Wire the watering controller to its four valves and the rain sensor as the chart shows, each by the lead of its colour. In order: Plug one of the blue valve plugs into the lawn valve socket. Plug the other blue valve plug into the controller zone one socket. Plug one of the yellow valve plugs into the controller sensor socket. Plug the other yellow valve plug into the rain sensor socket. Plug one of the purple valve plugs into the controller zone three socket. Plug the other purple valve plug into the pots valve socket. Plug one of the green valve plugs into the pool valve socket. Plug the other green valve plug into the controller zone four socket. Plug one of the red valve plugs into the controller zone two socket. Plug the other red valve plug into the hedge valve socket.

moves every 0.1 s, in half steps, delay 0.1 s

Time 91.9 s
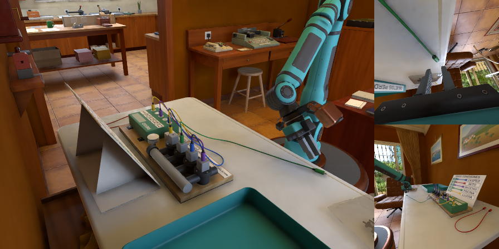C527 R605628438543571445579500561024

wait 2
R510512490500488500500
R520528478500478500500
R524546473500470500500
R523554476500470500500
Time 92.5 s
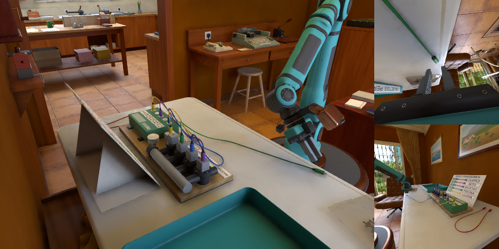C527 R607631436547571449573500568024

R517550484500476500500
R510540493
R504524498
hold
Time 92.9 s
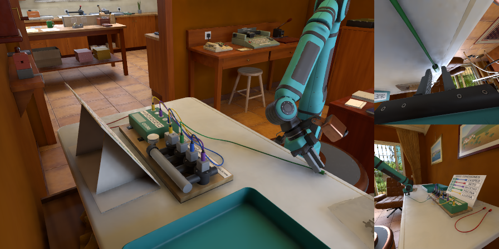C527 R609639434552572454566500575024

hold
R501500502500500500476
hold
R501498502
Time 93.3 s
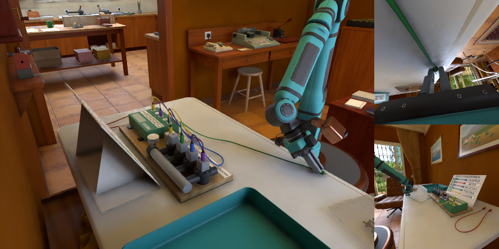C527 R609639434553571454566500575012

hold
hold
hold
hold
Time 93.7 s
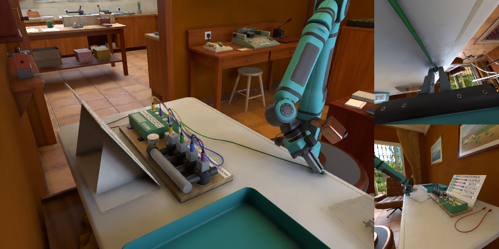C527 R609639434553571454566500575012

hold
R497478511
R493454522501500502500
R488420533500500504500
R482398543502498508500
R474388553505494518500
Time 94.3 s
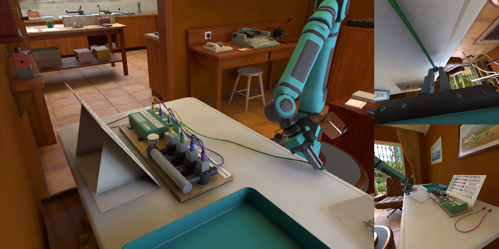C527 R608632437552572454566500575012

R463386563509490525500
R447394571513486532500
R432406580514484538500
R416428584515484540500
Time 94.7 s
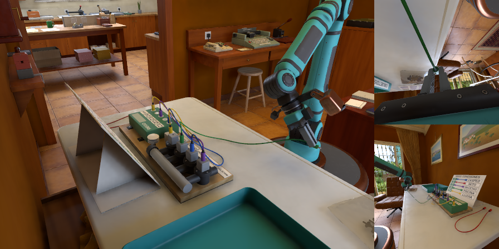C527 R602615446544580460562505579012

R401446587515484542500
R392466587515484542500
R388482587516484543500
R385490586516482543500
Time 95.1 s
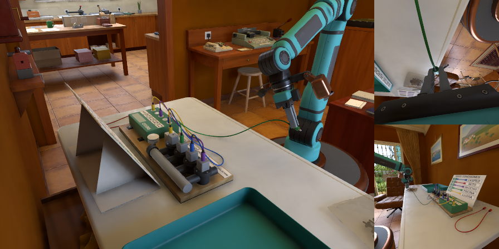C527 R587607459529590469553512584012

R383496586516482543500
R381496587516482543500
R381496587516484543500
R381496587516484543500
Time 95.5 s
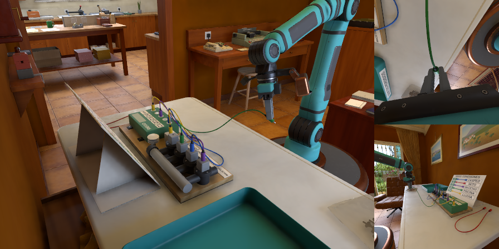C527 R566606474508597479540516590012

R381498587516484543500
R381498587516484543500
R381498587516484543500
R381496587516484543500
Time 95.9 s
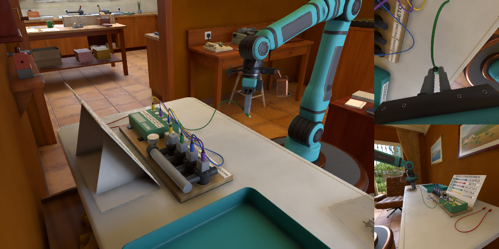C527 R548606487487598486528517595012

R382496584516482543500
R380496585516482543500
R380498585515482544500
R381498587515484544500
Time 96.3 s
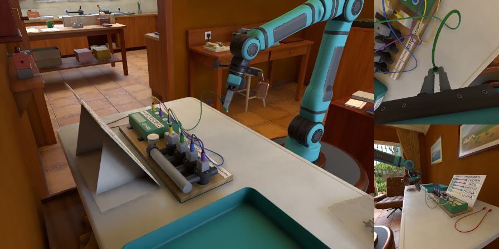C527 R531605498469595491517514598012

R380498585515484544500
R378500581516484543500
R375502576516484543500
R370510567516484543500
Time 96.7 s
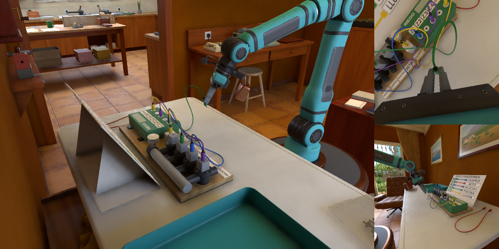C527 R512605511449586494505509599012

R368516559515484542500
R369522548512486535500
R375526538508490528500
R386528525506494520500
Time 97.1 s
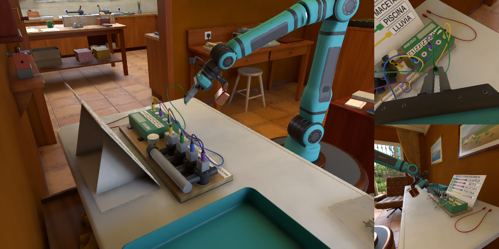C527 R492608520433574495496502600012

R402528516
R422524510
R440520507
R463510504
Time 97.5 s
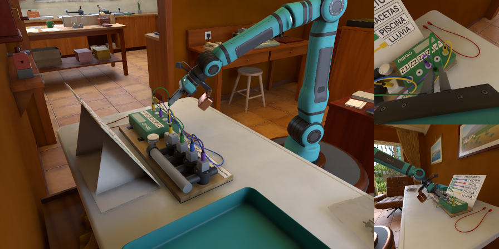C527 R477612522429570496494500600012

R482504501
hold
hold
hold
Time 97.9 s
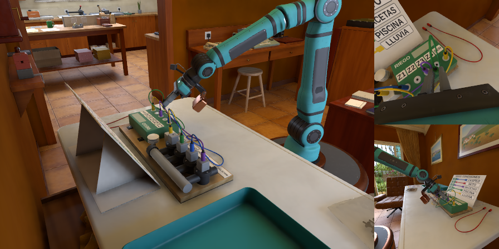C527 R473613522429570496494500600012

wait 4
R502498499
hold
hold
R502498499
hold
hold
R500504500
R498510501
R494514501
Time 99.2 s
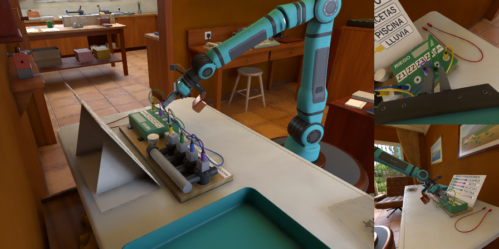C527 R473614522429570496494500600012

R488514499
R481508499
R471504497
R465500498
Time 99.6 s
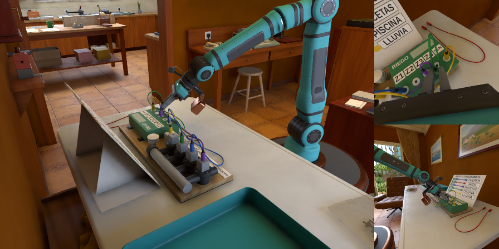C527 R471616522429570496494500600012

R465500498
R474500498
R487500500
R494500501
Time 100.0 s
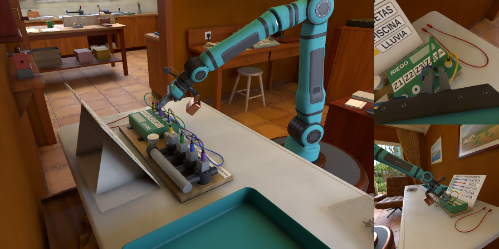C527 R466617522429570496494500600012

R498504501
R500508500
R500512500
R502516499
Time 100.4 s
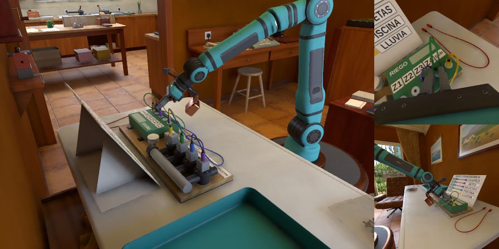C527 R466618522428570496494500600012

R500522500
R500526500
R500530500
R500528500
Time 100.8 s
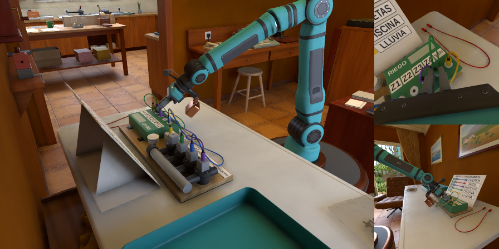C527 R466619522427569496494500600012

hold
hold
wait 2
R502508499
R502498499
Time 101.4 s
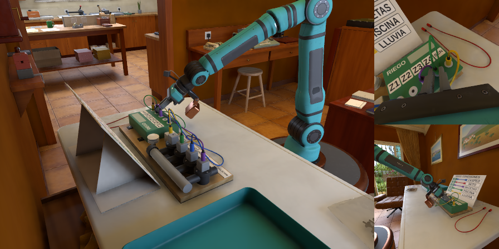C527 R465620522427568495494500600012

R502496499
hold
hold
hold
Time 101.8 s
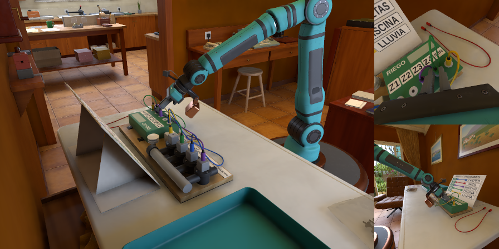C527 R465620522429570496494500600012

R502496499500498500510
R502496499500498500508
hold
hold
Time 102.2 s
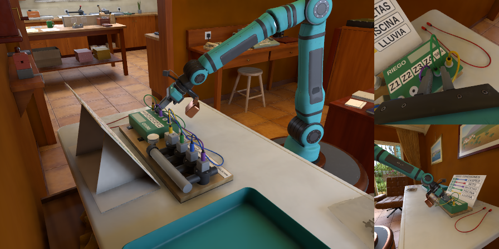C527 R465620522429570495493499600020

R503496501
R514484501
R529468503499502498500
R547446502496504497500
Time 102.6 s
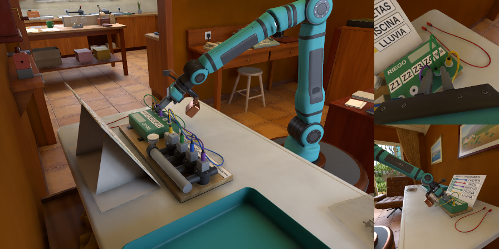C527 R467618522429570495493500600020

R558428503491508496500
R560420502483516493500
R550422500474524489504
R529430498469530485500
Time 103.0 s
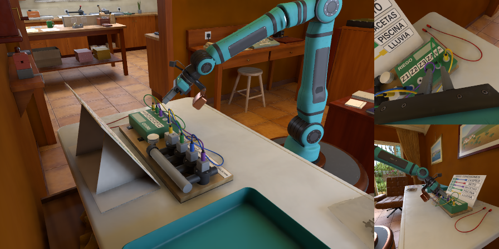C527 R475607522431572495500507600025

R507440496466534484500
R481454494465534485500
R462470493465536485500
R451482492464534483500
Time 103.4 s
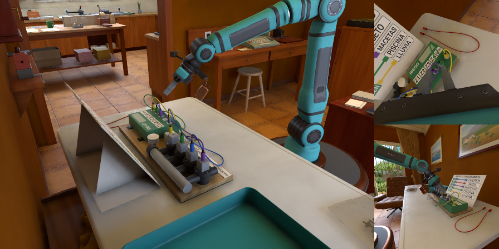C527 R474600521436577494520524595024

R443492492464534483500
R442496493465534485500
R442502493465534485500
R442504493465534485500
